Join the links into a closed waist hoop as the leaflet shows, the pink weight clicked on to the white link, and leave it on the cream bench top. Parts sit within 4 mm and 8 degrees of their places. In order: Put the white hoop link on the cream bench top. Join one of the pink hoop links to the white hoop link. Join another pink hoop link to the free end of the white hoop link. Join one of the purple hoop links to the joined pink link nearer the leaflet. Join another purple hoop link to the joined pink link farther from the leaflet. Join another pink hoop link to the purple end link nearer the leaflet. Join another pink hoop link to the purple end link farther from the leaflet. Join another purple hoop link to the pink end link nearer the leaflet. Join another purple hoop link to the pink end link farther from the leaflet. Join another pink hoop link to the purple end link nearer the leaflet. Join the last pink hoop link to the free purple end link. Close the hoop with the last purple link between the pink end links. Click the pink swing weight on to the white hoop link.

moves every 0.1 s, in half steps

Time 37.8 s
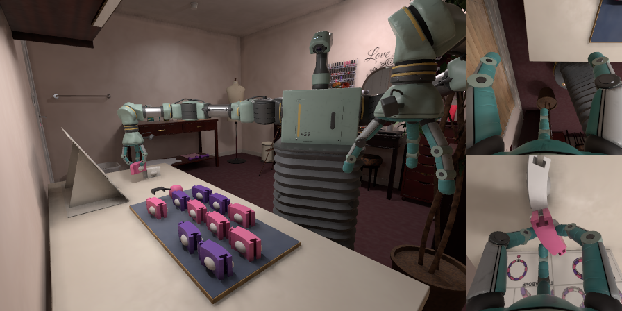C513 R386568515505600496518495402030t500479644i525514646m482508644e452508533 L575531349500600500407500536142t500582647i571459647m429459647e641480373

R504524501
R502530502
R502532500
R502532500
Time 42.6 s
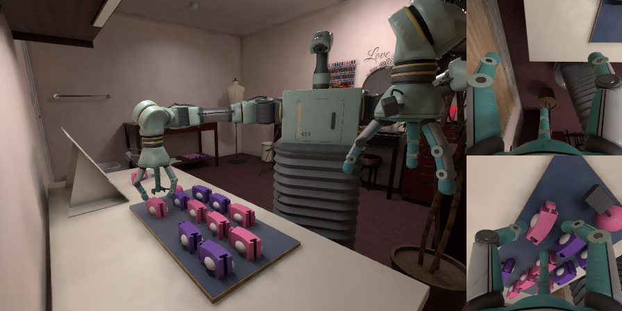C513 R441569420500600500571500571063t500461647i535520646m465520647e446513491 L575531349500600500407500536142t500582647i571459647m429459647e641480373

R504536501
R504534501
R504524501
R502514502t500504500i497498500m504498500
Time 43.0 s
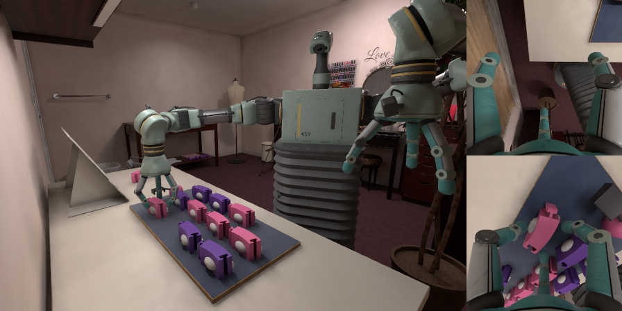C513 R441575420500600500571500571063t500461647i535520646m465520647e446516491 L575531349500600500407500536142t500582647i571459647m429459647e641480373

Rt500512500i490494500m510494500
Rt500512500m510494500
Rt500512500i490495500m510494500
Rt500505500i491495500
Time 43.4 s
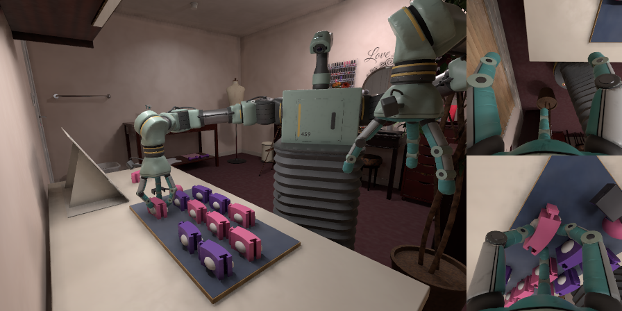C513 R441575420500600500571500571040t500473647i525514647m475514647e446516491 L575531349500600500407500536142t500582647i571459647m429459647e641480373

Rt500500499i496498500m501500500
Rt500504499i498498499m504497499
Rt500511496i492495496m511493495
Rt500517494i486491493m518489492
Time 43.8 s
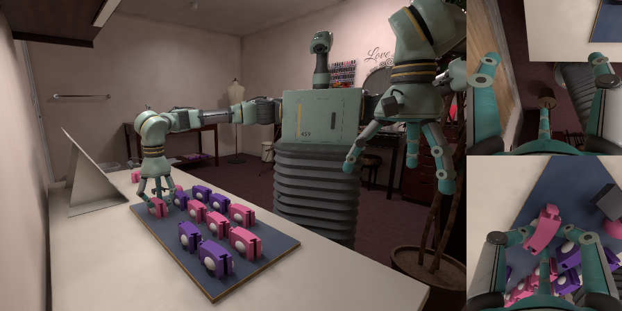C513 R441575420500600500571500571036t500473647i522513646m478514646e446516491 L575531349500600500407500536142t500582647i571459647m429459647e641480373

Rt500517493i484489492m517488491
Rt500518493i487488493m513488493
Ri491488494m508488495
Rt500517493m507487495
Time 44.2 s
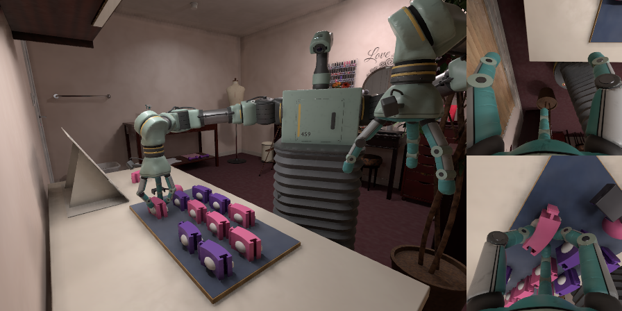C513 R441575420500600500571500571028t500474647i516513644m485513644e446516491 L575531349500600500407500536142t500582647i571459647m429459647e641480373

Ri493487495m506487495
hold
Ri494486495m506486495
R504492501
R504470501
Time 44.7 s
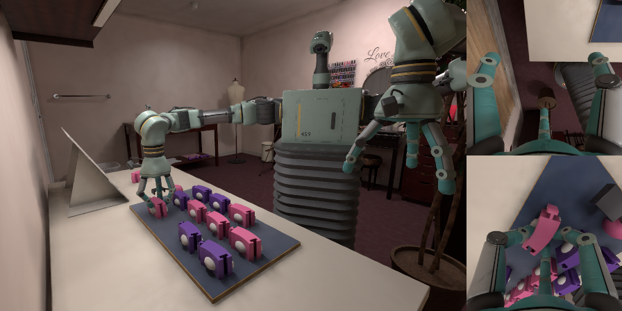C513 R441575420500600500571500571028t500473647i516512644m484512644e446516491 L575531349500600500407500536142t500582647i571459647m429459647e641480373

R502444504t500519492i495486495m505486495
R499420510
R497412527500496500500i496486495m504486495
R490424568500488500500
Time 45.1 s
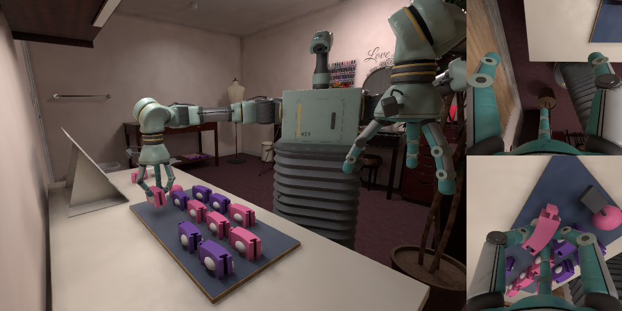C513 R441566421500600500571500571028t500473647i516512644m484512644e446511492 L575531349500600500407500536142t500582647i571459647m429459647e641480373

R479442609500478500500i497486496m503486496
R472466645498470500500
R469482659498466500500m502486496
R470494665498462500500
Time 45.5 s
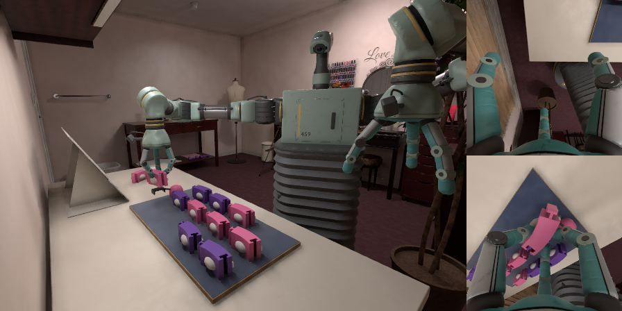C513 R436557444500600499558501581028t500473647i516511645m484511644e447508514 L575531349500600500407500536142t500582647i571459647m429459647e641480373

R470496665498460502500
R470496663498458502500
R470496663500456502500e554500630
R470496665498456500500
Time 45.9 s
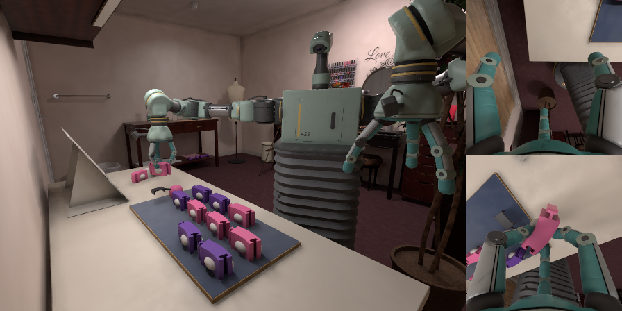C513 R430557473499600497536503593028t500473647i516511645m484511644e455507540 L575531349500600500407500536142t500582647i571459647m429459647e641480373

R470498665498456500500
R468496665498456500500
R468496665498456502500e569486586
R468496665498458502500e565484573
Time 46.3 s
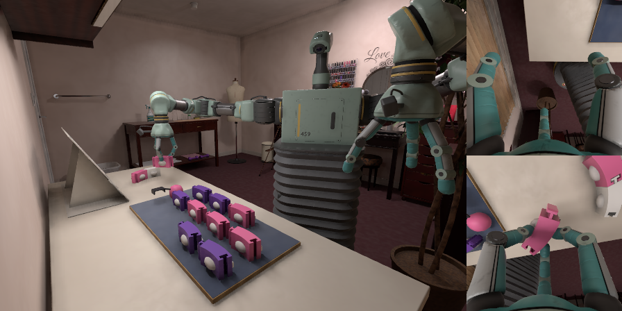C513 R424557502500600496510504599028t500473647i516511645m484511644e468505559 L575531349500600500407500536142t500582647i571459647m429459647e641480373

R470500663498460500500e560486561
R471510657500464500500
R474520644500470500500
R481534609500478502500
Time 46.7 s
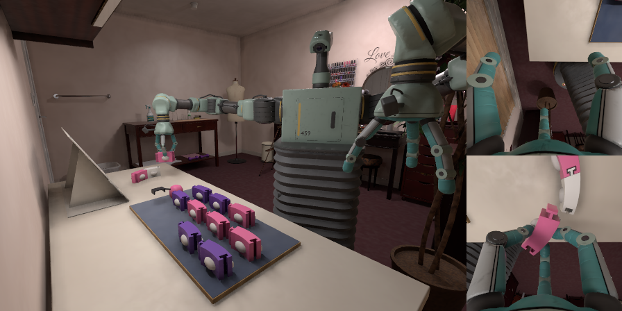C513 R418559529501600494488506599028t500473647i516511645m484511644e478503569 L575531349500600500407500536142t500582647i571459647m429459647e641479373

R488538568500486502500
R496528531
hold
hold
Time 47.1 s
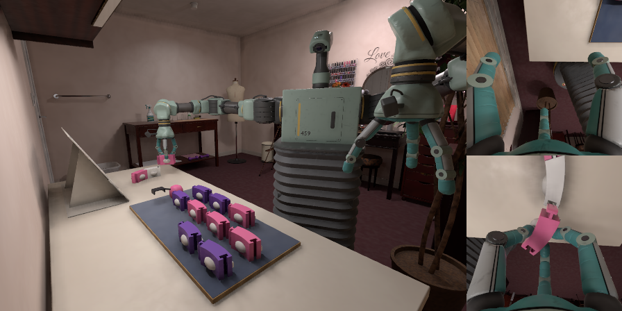C513 R416564538501600494482506598028t500473647i516511645m484511644e480504571 L575531349500600500407500536142t500582647i571459647m429459647e641480373

Rt500521491i498486496
hold
hold
R500502500500502500500
R500506498
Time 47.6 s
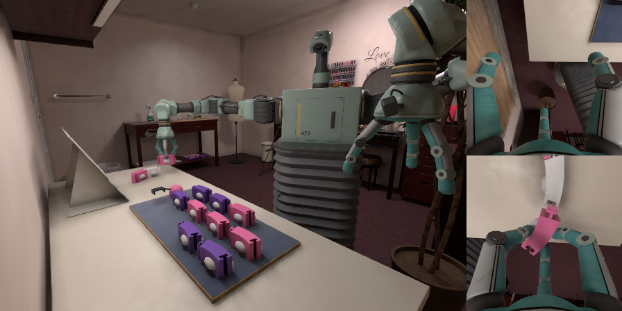C513 R416565538501600495482505598028t500473647i516511645m484511644e480504571 L575531349500600500407500536142t500582647i571459647m429459647e641480373

R500508498500502498500
R502504500
R502504500e496514497
R502506502e498514498
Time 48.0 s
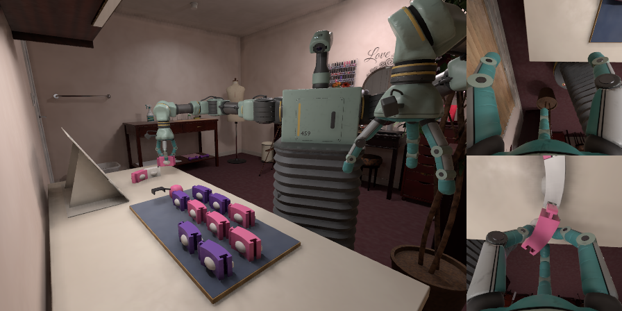C513 R416566538502600495483506598028t500473647i516511645m484511644e479505570 L575531349500600500407500536142t500582647i571459647m429459647e641480373

R502510500
R502512502
R502518500
R502524500
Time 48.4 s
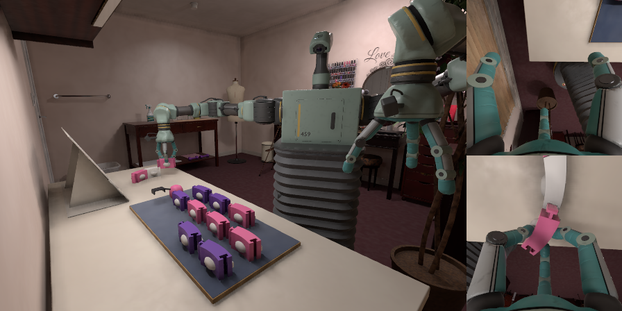C513 R416569538502600495483506598028t500473647i516511645m484511644e479507570 L575531349500600500407500536142t500582647i571459647m429459647e641480373

R502530500
R502534502
R502532502
R502528502
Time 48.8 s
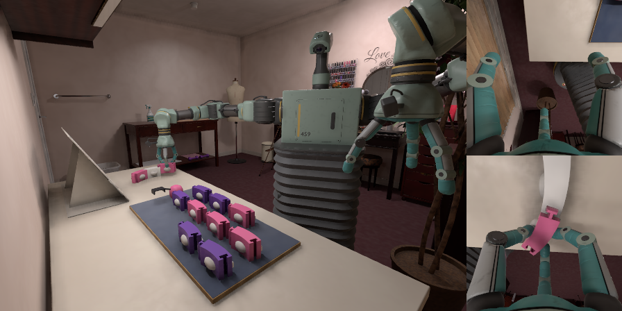C513 R416576538502600495483506598028t500473647i516511645m484511644e479509570 L575531349500600500407500536142t500582647i571459647m429459647e641480373

R502520500
R502512502
hold
R502500502
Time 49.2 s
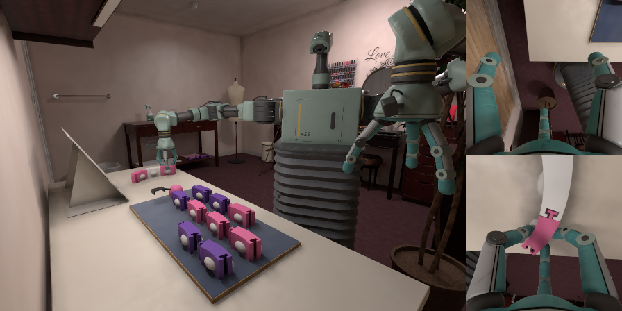C513 R416578538502600495483506598028t500473647i516511645m484511644e479511570 L575531349500600500407500536142t500582647i571459647m429459647e641480373

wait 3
Rt500511496i498495499m502495499
Rt500499500i499500500m501500500
R502496500t500498500i501501500m499501500
Rt500498500i503501500m497501500
R502496500
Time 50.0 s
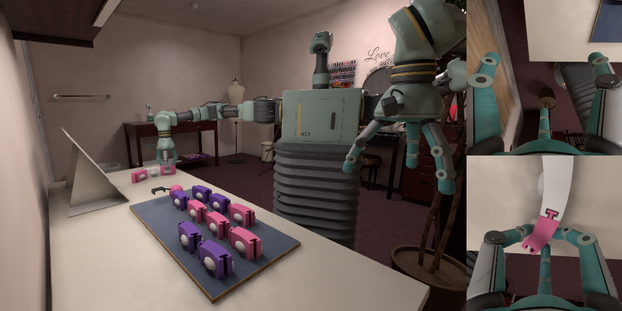C513 R416578538502600495483506598033t500470647i518513645m482513645e479511570 L575531349500600500407500536142t500582647i571459647m429459647e641480373

hold
R502494502t500497500i506502501m494502501
Ri507502501m493502501
R502490502t500493499i510504501m490504501
R502488502t500496499i508504501m492504501
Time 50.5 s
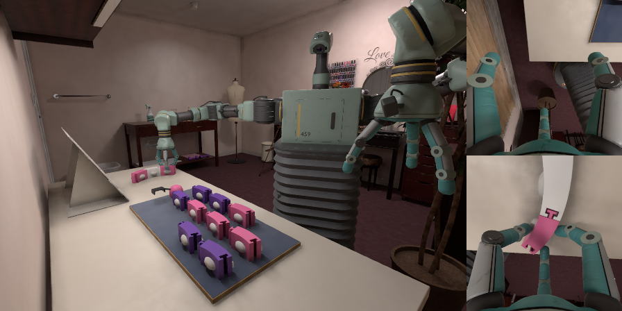C513 R416578538502600495483506598045t500466647i525515646m475515646e479511570 L575531349500600500407500536142t500582647i571459647m429459647e641480373

R502474500t500495500i508504501m492504501e498496498
R502454500t500496500i507504501m493504501e500488502
R510438483500498502500
R521432455500492502500
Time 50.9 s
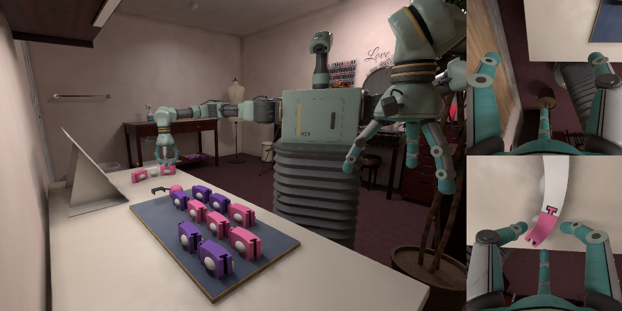C513 R416572537501600495483506598061t500461647i533519647m467520647e479508570 L575531349500600500407500536142t500582647i571459647m429459647e641480373

R536442417500482500500
R548458383502472500500
R557476360502464500500e464496468
R562488349502460500500e450506454
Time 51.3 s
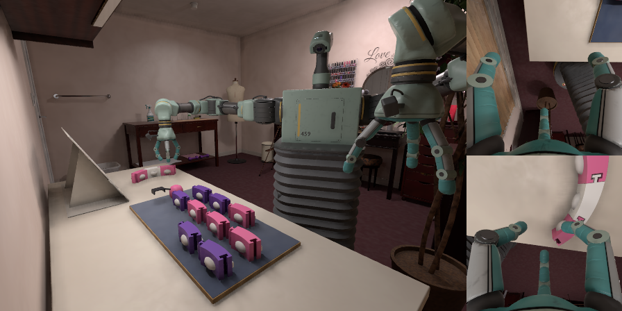C513 R423564519501600496469504595063t500460647i534520647m466520647e476504567 L576531349500600500407500536142t500582647i571459647m429459647e641480373

R562494347500456500500e440510441
R564496349502454500500e435506429
R564496349500452502500e429506414
R564498349502452502500e428506404
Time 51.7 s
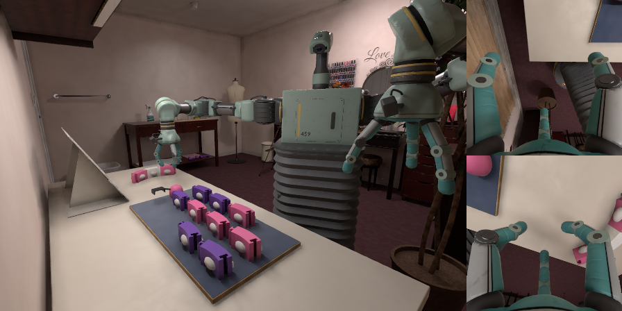C513 R434563492502600498444503583063t500460647i534520647m466520647e465506556 L575531349500600500407500536142t500582647i571459647m429459647e641480373

R562496349500454502500e426510388
R564498349500454500500
R564496349500454500500
R564496349500456502500
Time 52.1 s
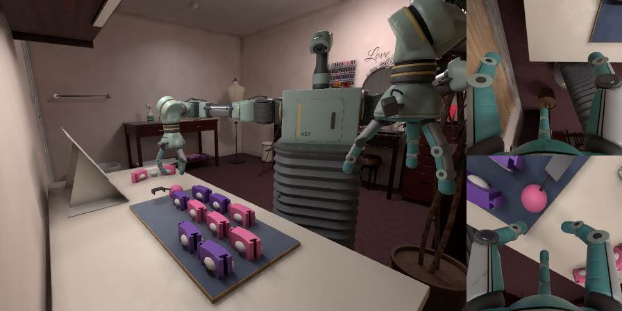C513 R443563469502600499425502566063t500460647i534520647m466520647e453507536 L575531349500600500407500536142t500582647i571459647m429459647e641480373

R562498351500458502500
R561500357500464502500
R552508379500470502500
R538518413500480502500
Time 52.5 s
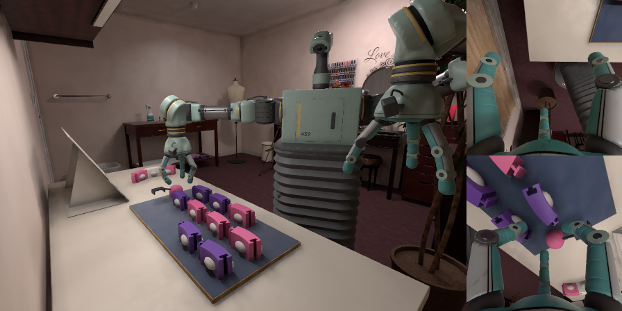C513 R454564443501600500411500546063t500460647i534520647m466520647e446510510 L575531349500600500407500536142t500582647i571459647m429459647e641480373

R522522451
R510514481498496500500
hold
hold
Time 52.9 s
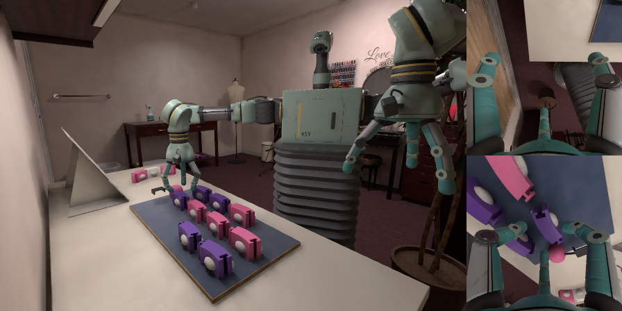C513 R458567434500600500408500539063t500460647i534520647m466520647e446511503 L575531349500600500407500536142t500582647i571459647m429459647e641480373

hold
hold
R504512500
R504526500
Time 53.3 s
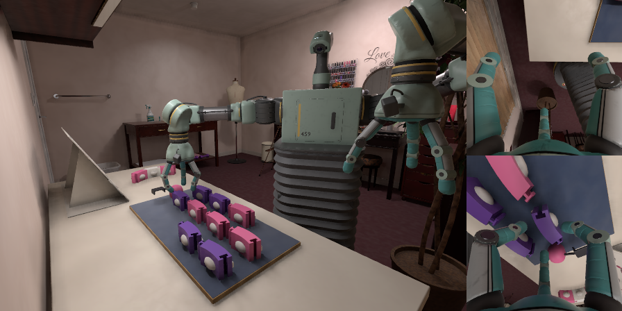C513 R458568433500600500408500539063t500460647i534520647m466520647e446512503 L575531349500600500407500536142t500582647i571459647m429459647e641480373

R504536500
R502534502
R502524502
R502514502t500504500i496497500m504497500
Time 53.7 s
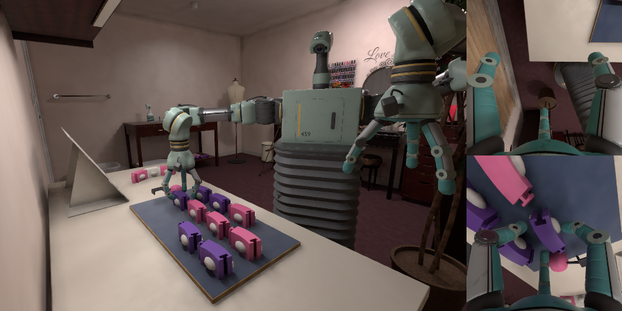C513 R458574433500600500408500539063t500460647i534520647m466520647e446514503 L575531349500600500407500536142t500582647i571459647m429459647e641480373

Rt500512500i489494500m511494500
R502500500t500512500i489494500m511494500
Rt500512500i489494500m511494500
Rt500502500i497498499m503498499
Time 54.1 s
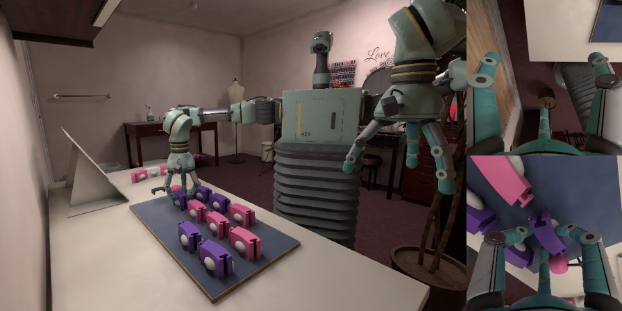C513 R458575433500600500408500539040t500472647i525515647m476514647e446514503 L575531349500600500407500536142t500582647i571459647m429459647e641480373

Rt500505498i492495497m507496497
Rt500505498i491494496m507496497
Rt500508498i490494497m508496498
Ri489494496m508497497
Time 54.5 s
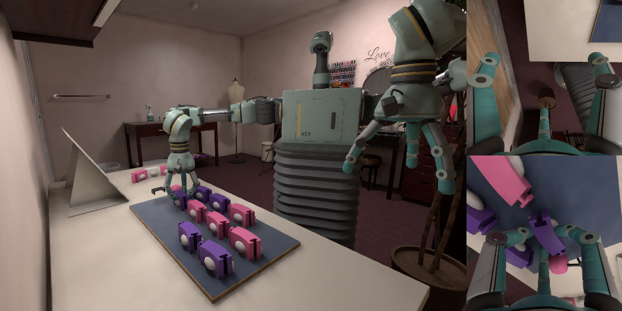C513 R458575433500600500408500539035t500475646i524514647m479511646e446514503 L575531349500600500407500536142t500582647i571459647m429459647e641480373

Rt500507498i488493495m509497497
Ri486492495m509498497
Rt500507497i485491494m510498497
R502494502t500508497i484490493m511498496
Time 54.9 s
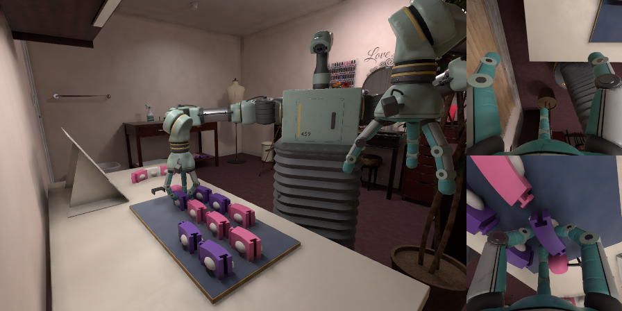C513 R458575433500600500408500539033t500476646i524514647m480510645e446514503 L575531349500600500407500536142t500582647i571459647m429459647e641480373

R502472502i483489493m512497496
R502446502m511498496
R495420507500508500500m511499496
R484412518500520500500i483490492
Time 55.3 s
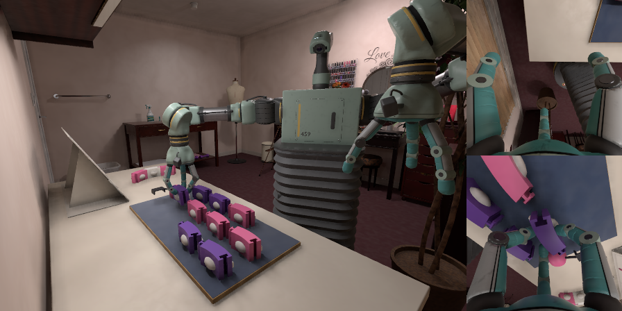C513 R457568433500600500408500540031t500477645i524514647m481509645e446512503 L575531349500600500407500536142t500582647i571459647m429459647e641480373

R457424542500552502500m510500496
R429446563500586502500t500508497i481489491m512499496
R411468580500612502500t500510496i479488489m514498494
R409482582500624502500t500511495i477487488m516498493
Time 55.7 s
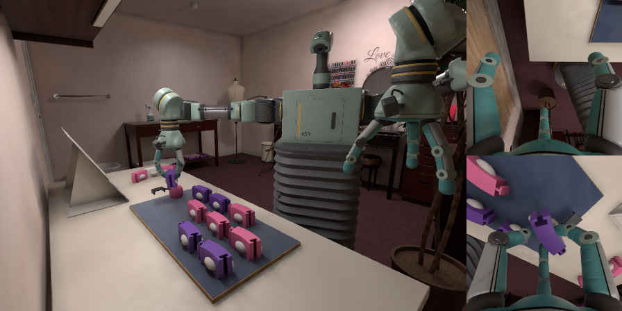C513 R447557443500600500434500575031t500478645i524514647m481509645e447509513 L575531349500600500407500536142t500582647i571459647m429459647e641480373

R413492577500626502500
R416496573502628504500i478487489
R420496570502626504500m516499494
R422496570502628504500
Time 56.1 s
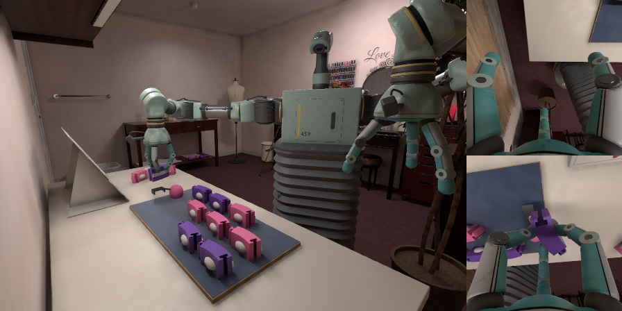C513 R431557456499600501506499600030t500479645i524514647m482509645e449508523 L575531349500600500407500536142t500582647i571459647m429459647e641480373

R422496570502628502500
R422496570502628502500
R424496568502626502500
R424498570502626502500t501509497m516500494
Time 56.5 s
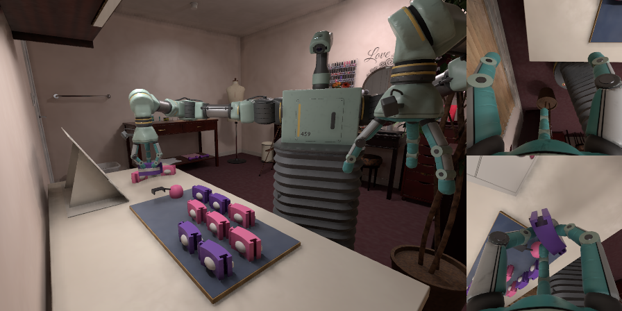C513 R417557468500600503575498566030t500479645i524514647m482509645e450507528 L575531349500600500407500536142t500582647i571459647m429459647e641480373

R422496570502628502500
R418496573504628501500
R417496575504628500500
R413500577502626500500
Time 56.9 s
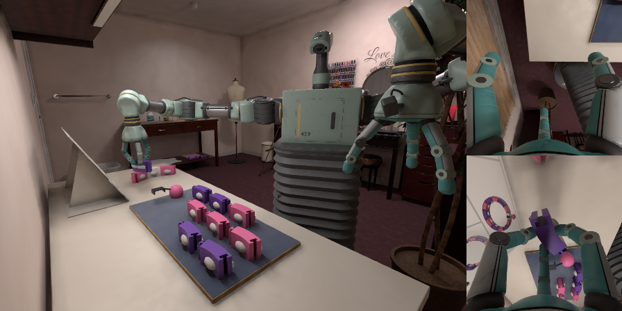C513 R402557480503600504600497494030t500479645i524514647m482510645e450507528 L575531349500600500407500536142t500582647i571459647m429459647e641480373

R411508578502620500500t501508496i477486488m516501494
R413516577502612502500
R433530563502586500500
R455536544502556502500
